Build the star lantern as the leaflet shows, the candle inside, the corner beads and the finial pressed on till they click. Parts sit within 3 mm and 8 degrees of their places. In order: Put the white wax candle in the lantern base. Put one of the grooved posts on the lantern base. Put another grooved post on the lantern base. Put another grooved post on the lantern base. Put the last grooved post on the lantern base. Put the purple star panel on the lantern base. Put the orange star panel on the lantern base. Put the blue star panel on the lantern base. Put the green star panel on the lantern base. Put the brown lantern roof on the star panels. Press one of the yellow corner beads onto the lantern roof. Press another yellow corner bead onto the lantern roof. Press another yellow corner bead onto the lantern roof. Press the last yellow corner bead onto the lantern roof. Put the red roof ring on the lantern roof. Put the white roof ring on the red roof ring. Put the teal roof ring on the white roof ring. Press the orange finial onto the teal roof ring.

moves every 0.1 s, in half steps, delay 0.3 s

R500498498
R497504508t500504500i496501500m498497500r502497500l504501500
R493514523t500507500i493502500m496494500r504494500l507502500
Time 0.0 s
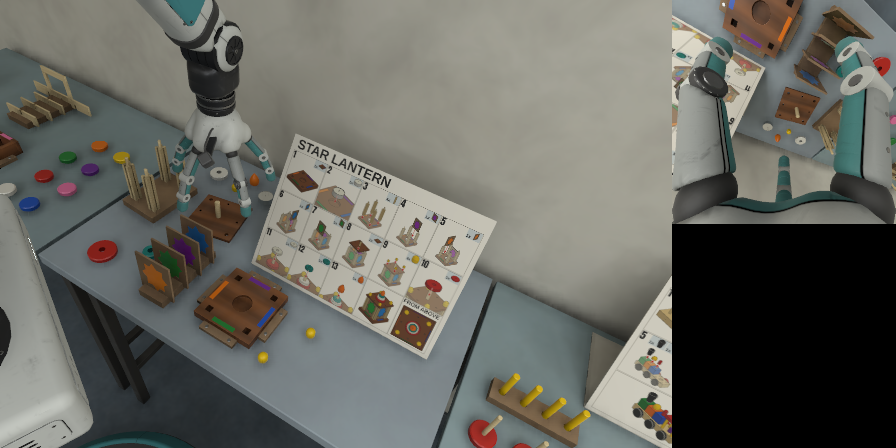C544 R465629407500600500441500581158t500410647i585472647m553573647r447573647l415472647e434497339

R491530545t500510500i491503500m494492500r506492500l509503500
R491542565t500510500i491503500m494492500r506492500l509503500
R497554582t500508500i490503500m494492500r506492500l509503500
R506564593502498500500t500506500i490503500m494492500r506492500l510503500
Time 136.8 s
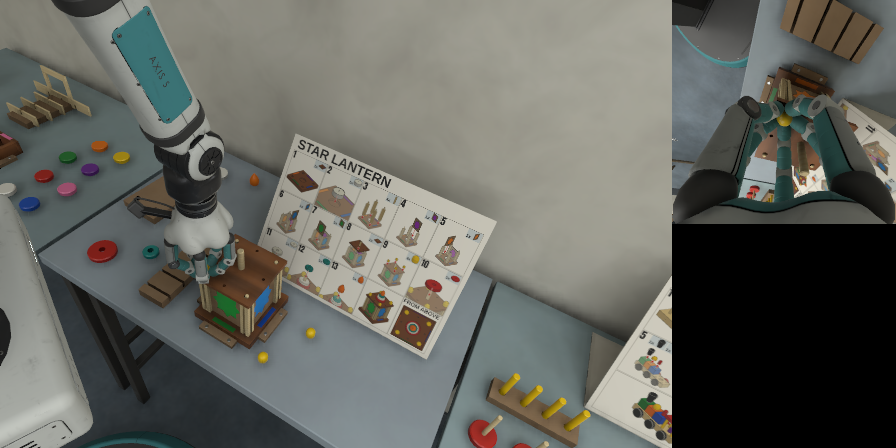C544 R462651372499600500588501547012t500486646i515495645m509512645r492511646l487496646e439496336

Rt500504498i496502498m497496498r503496497l505502497
Rt500499500i501500500m501500500r500501500l500500499
Rl500500499
Rm500500499r500500499l500500499
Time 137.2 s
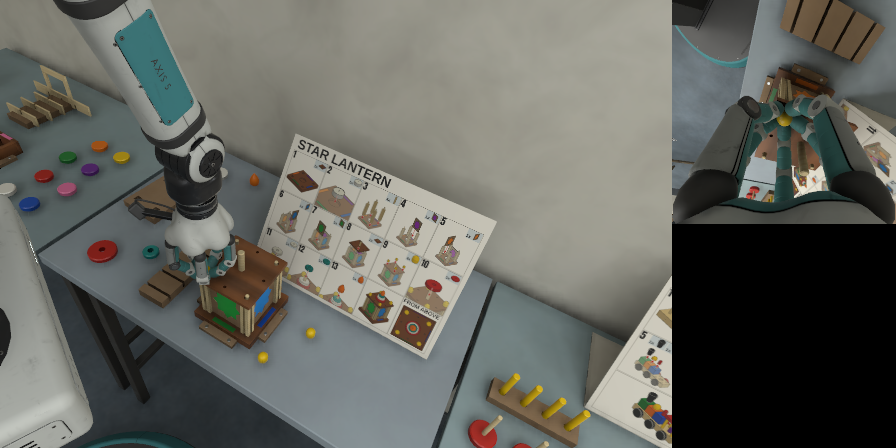C544 R462652372499600500588501547012t500486646i515495645m509512645r492511646l487496646e440497336

Rt500499499i500500499m500501499r499500499l500500499
Ri501499500r499501500l499500500
Rt500499500i501499500m501501500r499501500
Rt500498500i502499500m501501500r499501500l498499500
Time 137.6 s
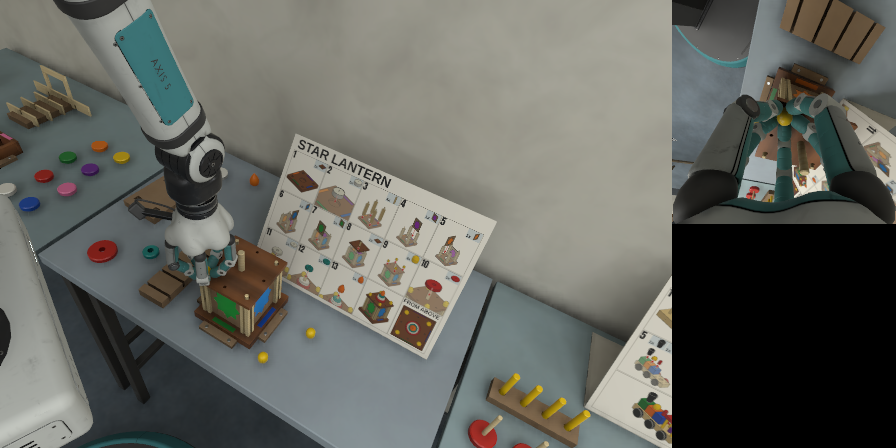C544 R462652372499600500588501547016t500484647i517495646m510513646r491513646l485495646e440497336

Rt500497500i502499500m502502500r498502500l497499500
Rt500497500i502500500r498503500l496499500
Ri501500501m501502501l497499501
Rr498502500
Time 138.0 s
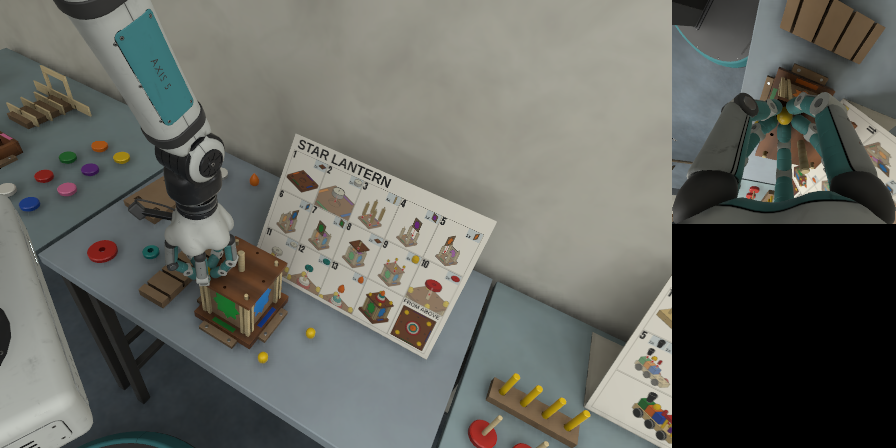C544 R462652372499600500588501547019t500482646i518494646m511515645r490514646l484495646e440497336

Rt500499500m501501501
Rl499500500
hold
hold
R498486496
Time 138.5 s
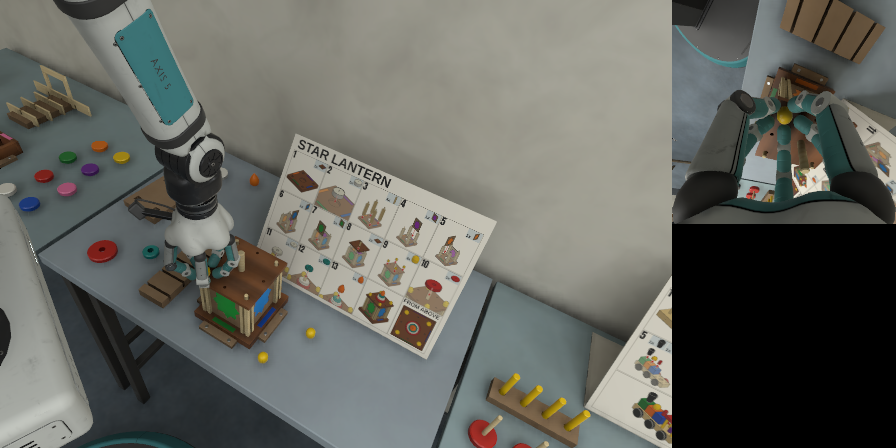C544 R462652372499600500588501547025t500479646i520493646m512517646r488517646l481494646e440497336

R500472496t500498500i502499500m501502500r499502500l498499500
R503462492
R508460483502498500500
R522464462502490502500i501500500
R539472442504482504500
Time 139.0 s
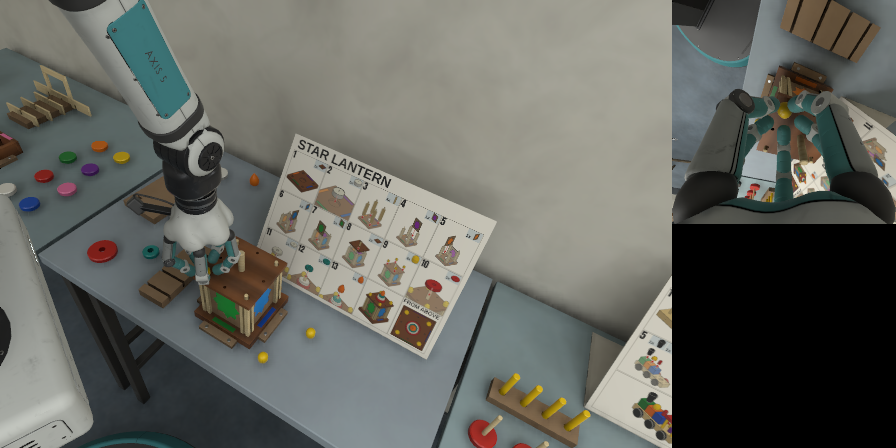C544 R462649372499600500588501547027t500478646i520493647m513517646r487517646l480494646e438495334

R558488434507472507500
R571504435509466507500
R577520442510462505500
R574532448510458505500
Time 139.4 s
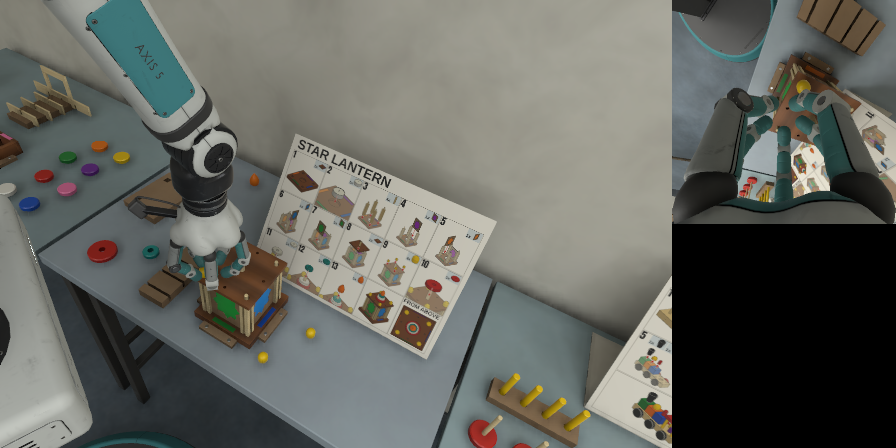C544 R469641363497600502583501556030t500477646i522493647m514519646r486519646l478493646e436491324

R569546453510458505500
R563566459511458505500
R550582467512460503500
R526588483510468501500
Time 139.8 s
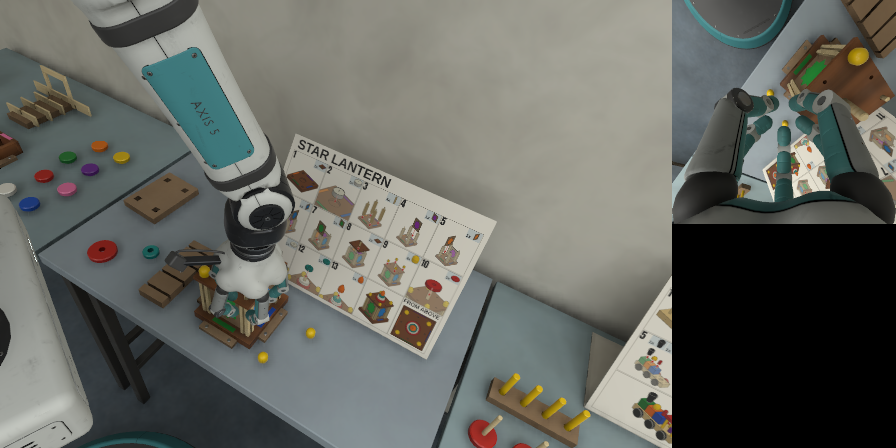C544 R485647352490599508564500577030t500477646i522493647m514519646r486519646l478493646e448494321

R504580496508478501500
R494560503504488498500
R492540503
R494518501
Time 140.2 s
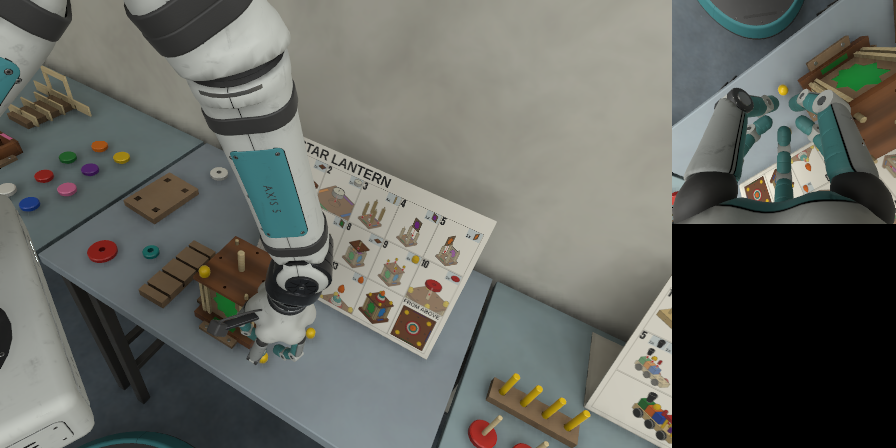C544 R493664347483598513542495591030t500477646i522493647m514519646r486519646l478493646e468506323

R498504500
hold
hold
R498510502
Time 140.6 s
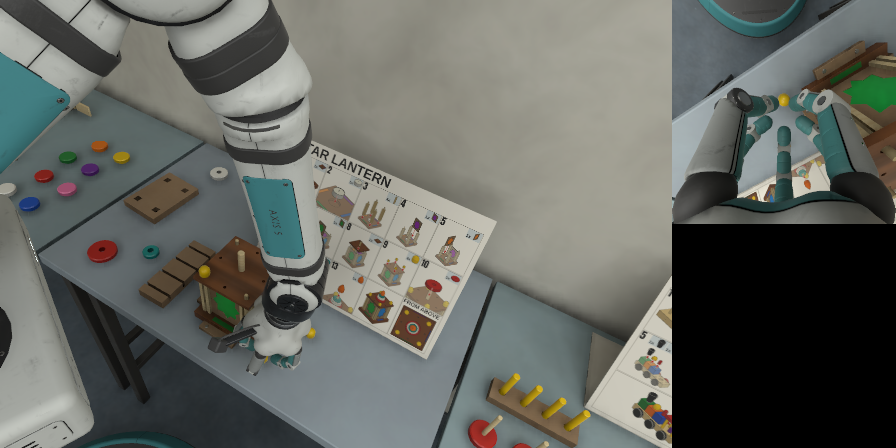C544 R492672348484598513539494592030t500477646i522493647m514519646r486519646l478493646e475513327

R496522504
R494528503
R496526504
R496526504
R496524504
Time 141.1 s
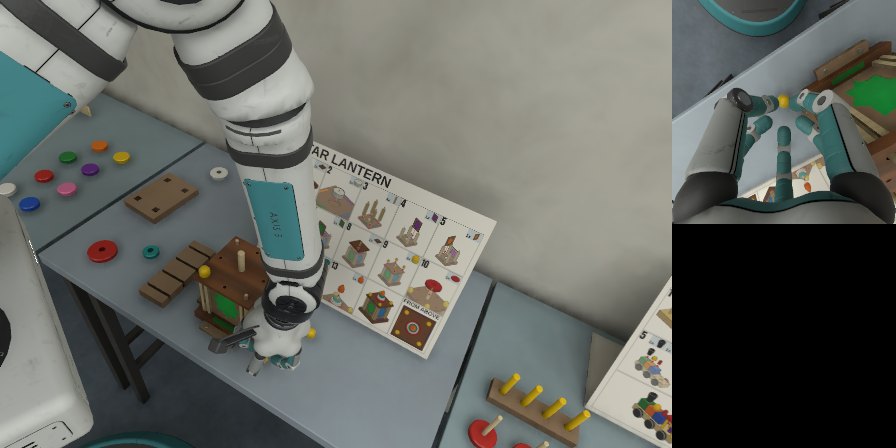C544 R492674348484598513539494592030t500477646i522493647m514519646r486519646l478493646e477515328

R496520502
R498514498t500501500i499501500m499499500l501500500
R498510498i499500500r501499500
R500504498t500502499i496501498m498497498r502497499l504501498
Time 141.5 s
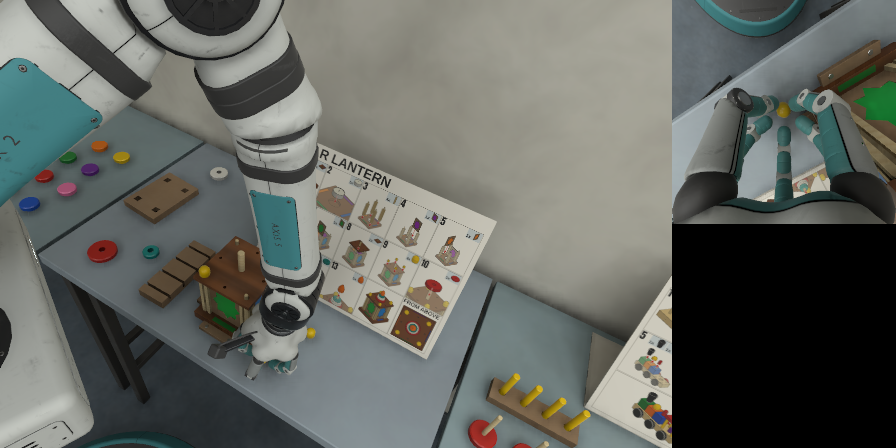C544 R491680350484598513539494592030t500477646i522493647m514519646r486519646l478493646e480520331

Rt500501500i499500500m500499500r500500501l501500500
Rt500504501i497501501m498497501r501498501l503501501
Rt500503501i497501501r502497501
Rt500505500i495502500m497497500r503496500l504502500
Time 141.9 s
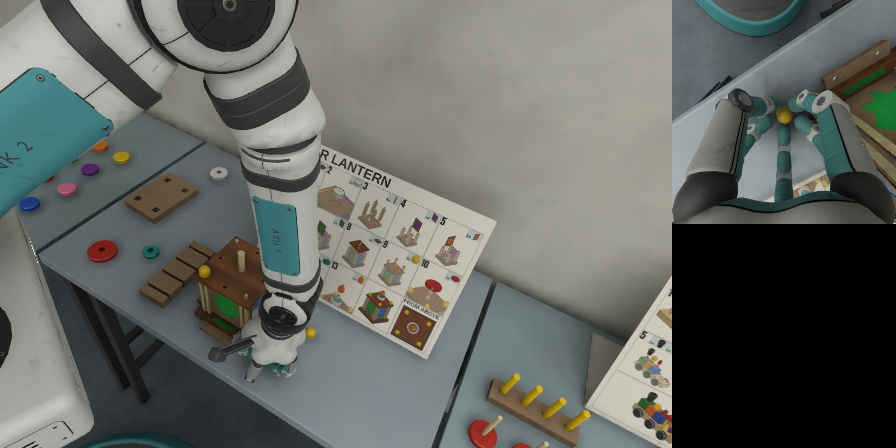C544 R491683350484598513539494592028t500478646i521493646m513518646r487518646l479493646e481522332

Rt500506500i494502500m496495500r503495500l505502500
Ri495502500r503495500l505502500
Rt500505500i495502500m497495500r503495500l505502500
R498500498t500503498i497501498m498497498r502497498l503501498
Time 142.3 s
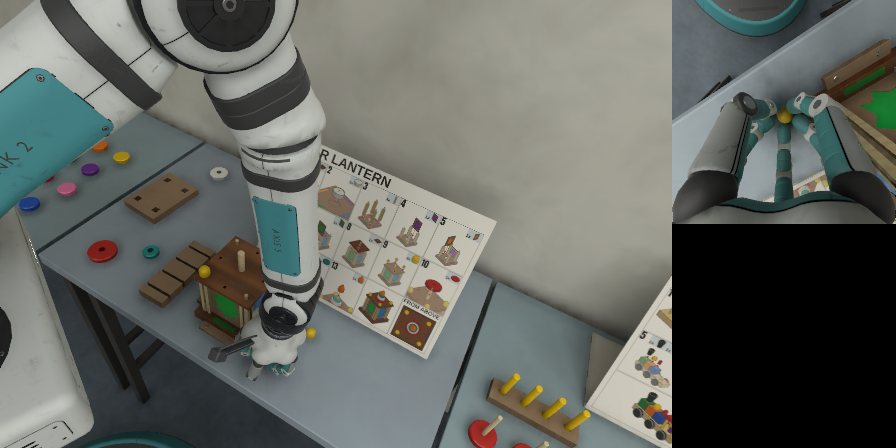C544 R491683350484598513539494592021t500482647i517494647m511515647r489515647l482494647e481522331

Rt500504497i495501496m497495496r503496496l505501496
hold
Rl504501498
Ri495501498
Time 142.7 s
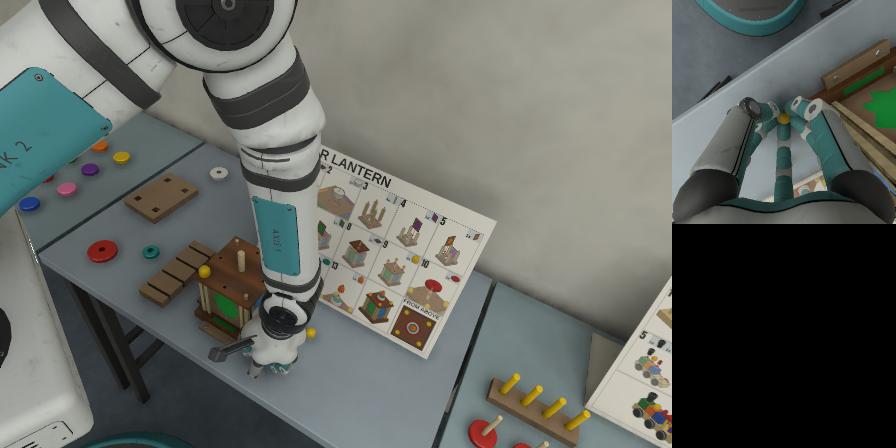C544 R491683350484598513539494592015t500485647i514496648m509513648r490513648l485495647e481522331

hold
hold
R502486496
R505470494
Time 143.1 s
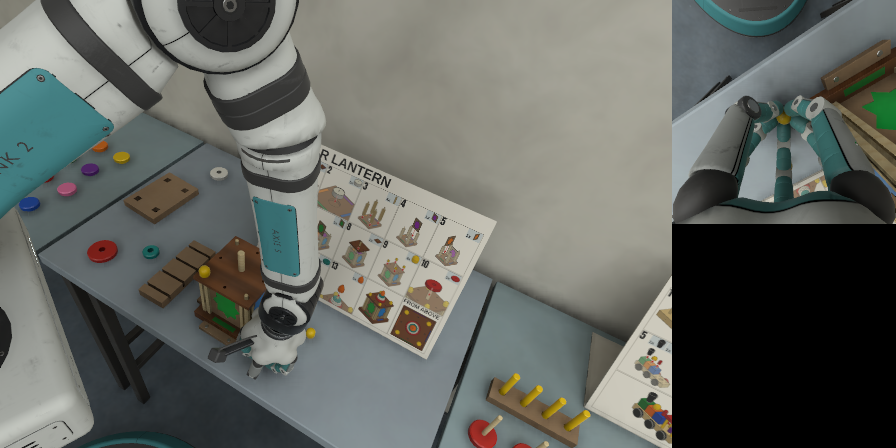C544 R491683350484598513539494592015t500485647i514495647m509512647r490513646l485495647e481522331

R509450491500502500500
R509434487500506500500
R507412489500518500500
R499396492500530500500
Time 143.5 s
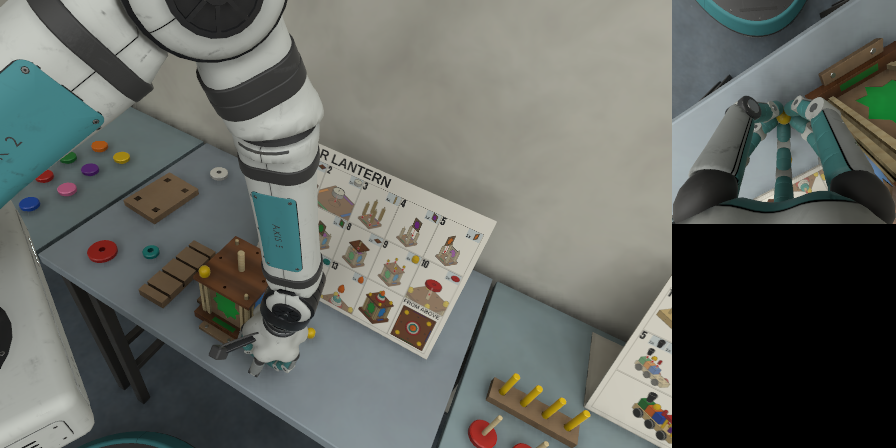C544 R492679349484598513539494592015t500485647i514495647m509512647r490513646l485495647e480520330

R483392508500538500500
R469402527500542500500
R459428548500536502500
R455458558500528502500m497497498r503497499
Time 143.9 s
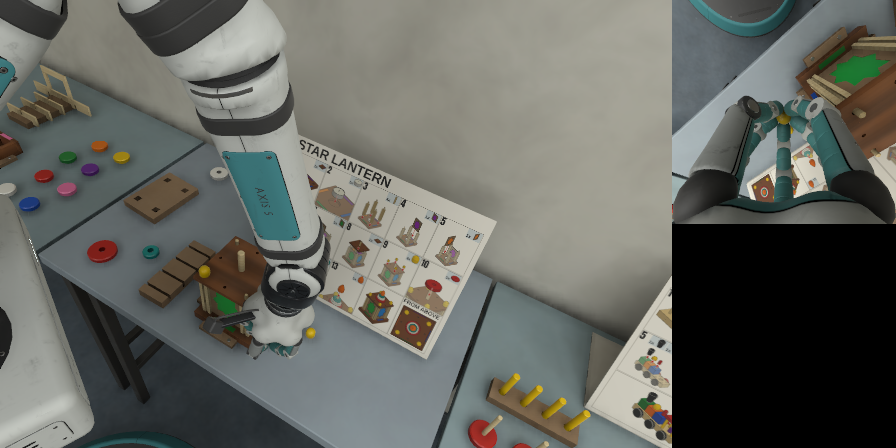C544 R493659347487598516554494584015t500485647i514495647m509512647r490513646l485495647e468506323

R462486550502516502500
R476502534
R491506513
R498502502
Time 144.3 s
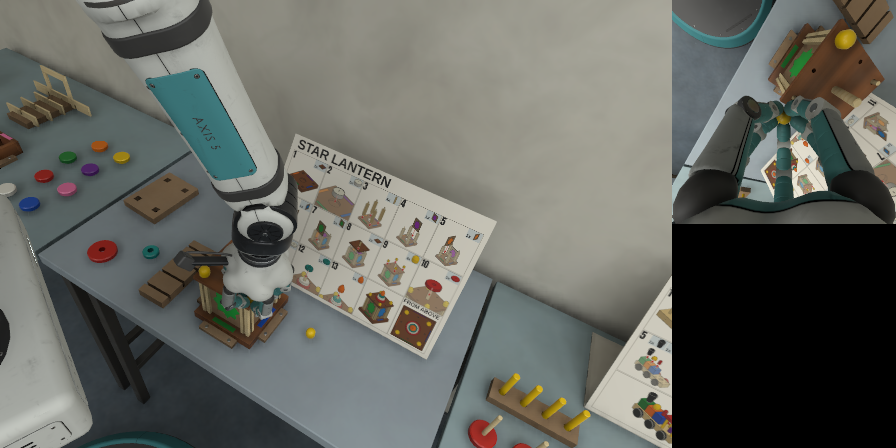C544 R484646358491598518573494569015t500485647i514495647m509513647r490513647l485495647e450495321

hold
hold
R500502498
R500506498
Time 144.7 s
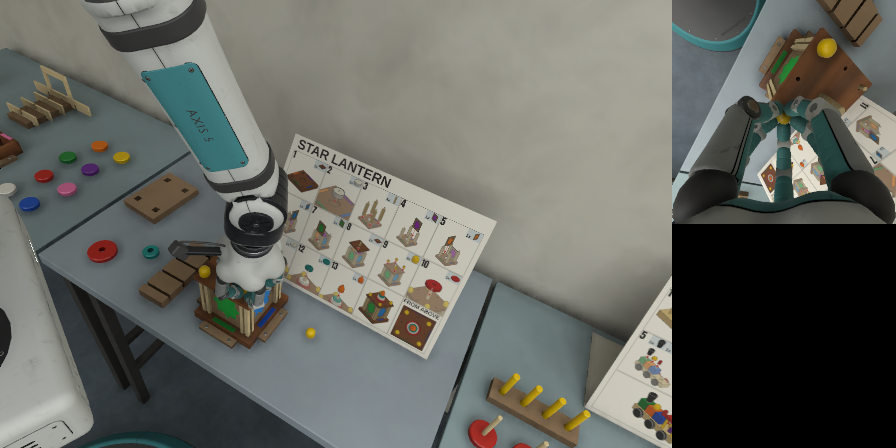C544 R482647361490598519573494568015t500485647i514495647m509513647r490513647l485495647e449495323

R500508498
R500508498
R500508498
R500508498i496501498r504496497l505501498
R498508498
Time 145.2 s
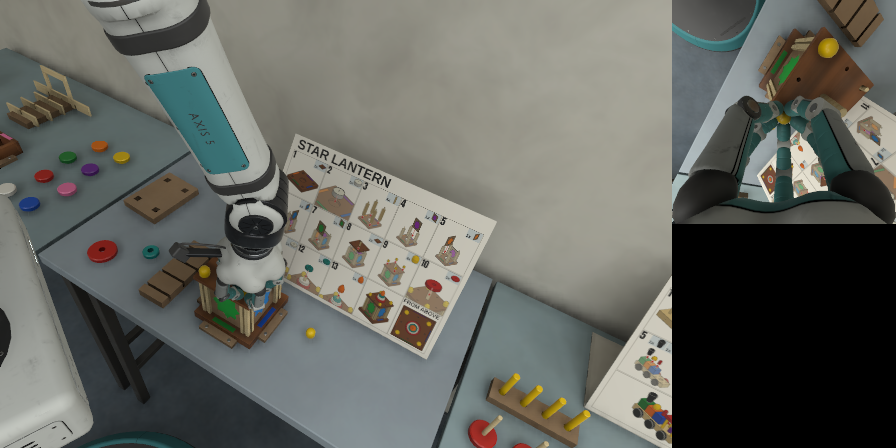C544 R482648361490598519573494568015t500485647i514495647m509513647r490513647l485495647e450496323

R498508498
hold
hold
hold
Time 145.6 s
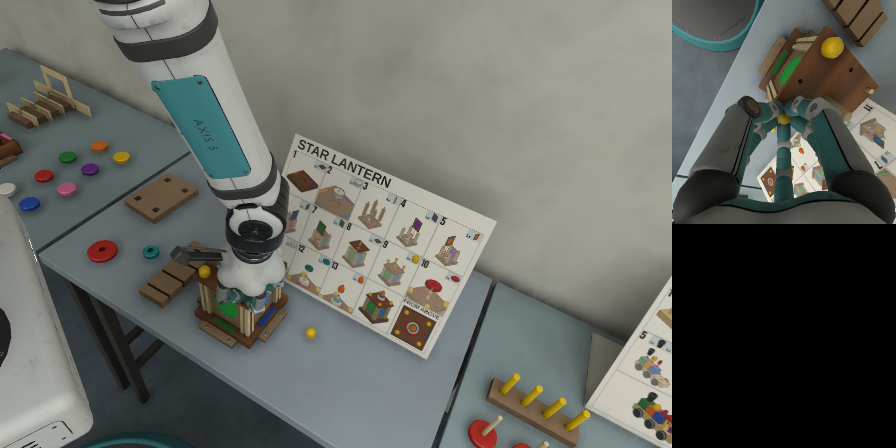C544 R482650361490598519573494568015t500485647i514495647m509513647r491513647l485495647e452497325

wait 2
Rt500502499i498501499m498498499r502498499l502501499
Rt500499500i499500500m500499500r500499500l501500500
Ri501500500m500501500r500501500l499500500
Rm500501500r500501500
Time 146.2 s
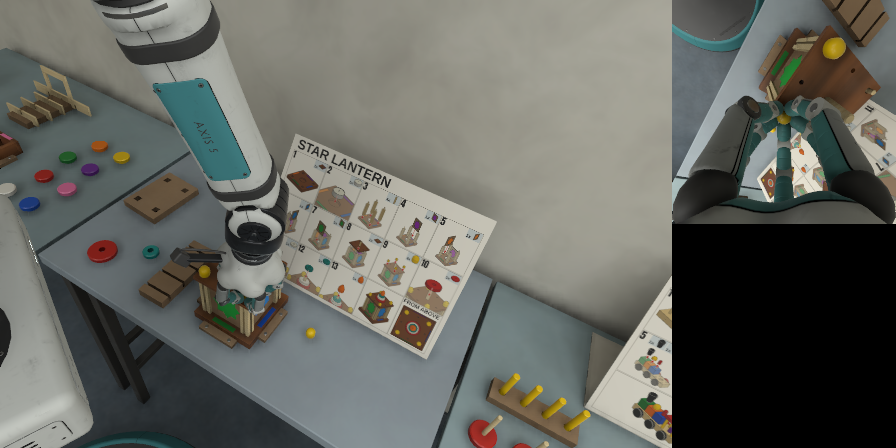C544 R482651361490598519573494568015t500485647i514495647m509513647r491513647l485495647e453497325

Rt500499500i501500500m501501500r499501500l499500500
Ri501499500m501501500r499501500l498499500
R500500498t500495500i505498500m503504500r497504500l495498500
hold
hold
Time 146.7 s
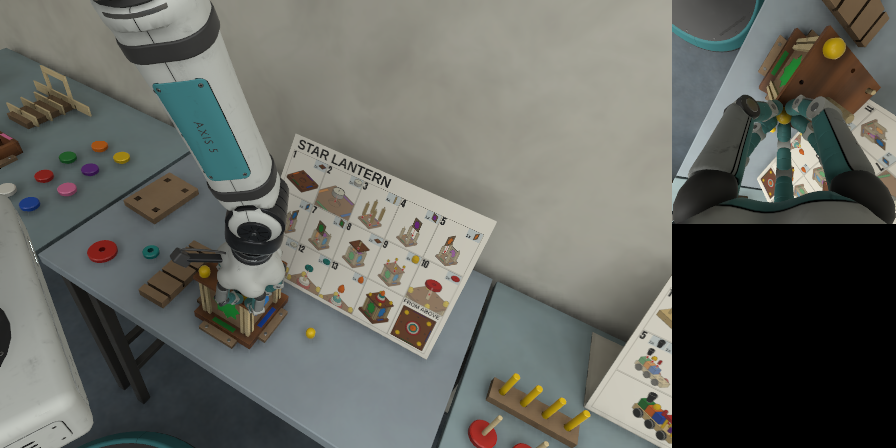C544 R482651361490598519573494568018t500484647i516495647m510514647r490514647l484495647e453497325

Rm501501500r499501500
hold
hold
R498498498494500497500
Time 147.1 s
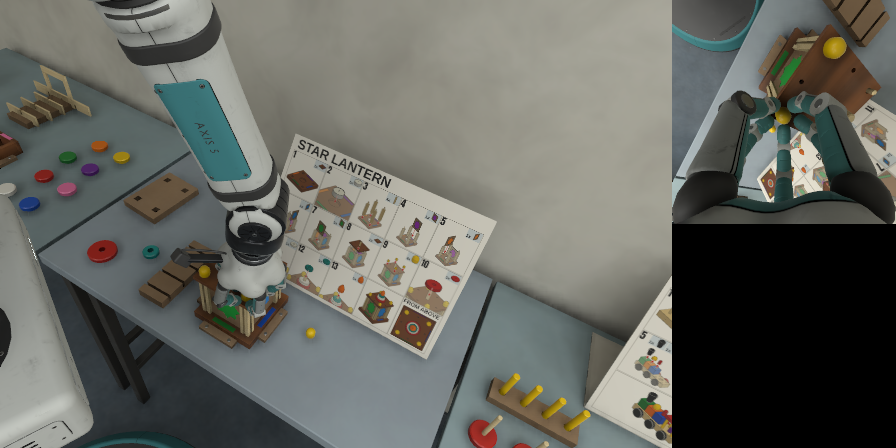C544 R482651361490598519573494568026t500479647i519494647m512517647r488517647l480494647e453497325

R496498500485500492500
R496498502477500489500
R498498504475500487500
R500498502481500490500
R500498498490502495500
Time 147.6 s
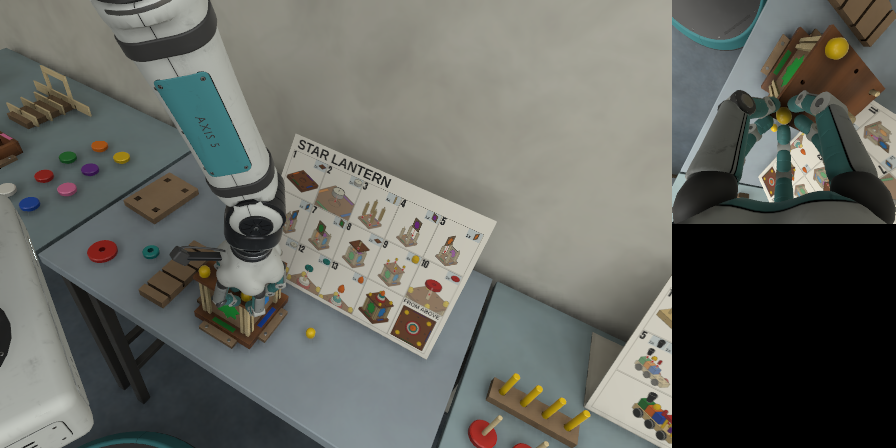C544 R482651361493599514573496568027t500479647i520493647m513517647r487517647l479493647e451497326

hold
R500498496500500500500
Rt500504500i496502500m497497500r503496500l504502500
Rt500506500i494502500m496495500r504495500l506502500
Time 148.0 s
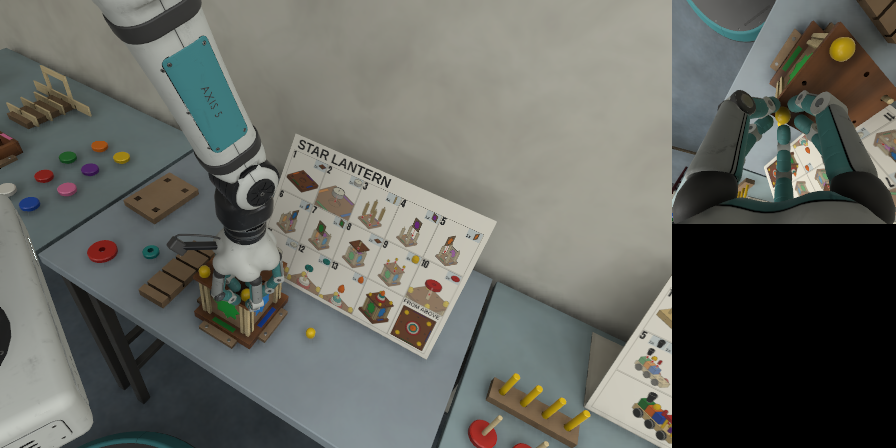C544 R482651362500600500573500568027t500479647i520493647m513517647r487517647l479493647e449497330

R498500498i494502499r504495499l506502499
Rt500506499i493502499m496495499r504494499l507502499
Rt500501499i494502499r501499499l506502499
Rt500503499i496501498m497496498r503497498l503501498
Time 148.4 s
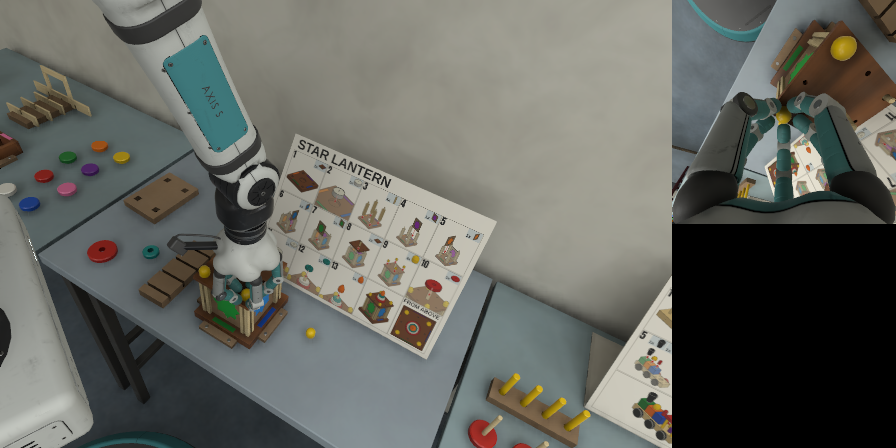C544 R482651362500600500573500568023t500481647i519494647m512516647r488516647l481494647e449497330

Rt500506497i492502495m495492495r506493495l508502495
Rt500509495i488504492m492489492r508489492l512504492
Rt500509495m492489492r508489492l513504492
Ri488504493l512504493
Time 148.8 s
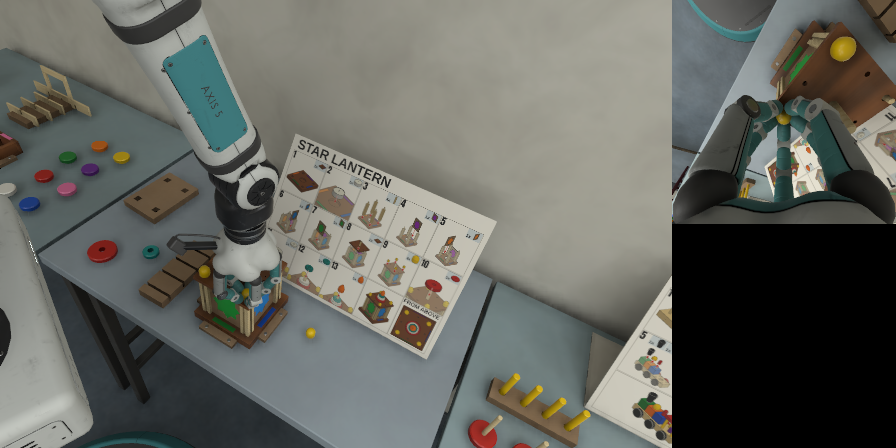C544 R482651362500600500573500568016t500484647i515495648m509513648r490513647l485495648e449497330

Rr508490493
hold
hold
R500500496t500514492i481506487m487483487r512484488l519506487
